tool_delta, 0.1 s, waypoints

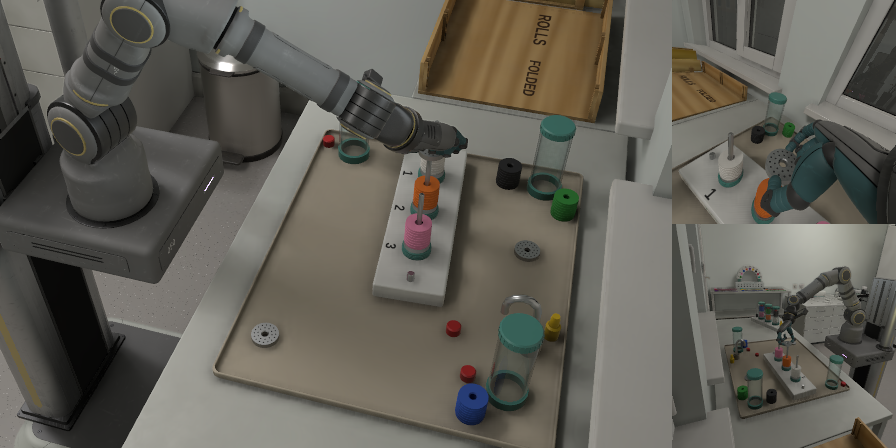R 148 807 980, 2 87 50, 100 0 -3, 22, tips 14 15 91, 14 63 92, 5 37 53. Base. Camera 969, 0 70 71, 100 0 0

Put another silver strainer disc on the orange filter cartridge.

R499499502500500501485t500503499i500496499m500500501 B500500500
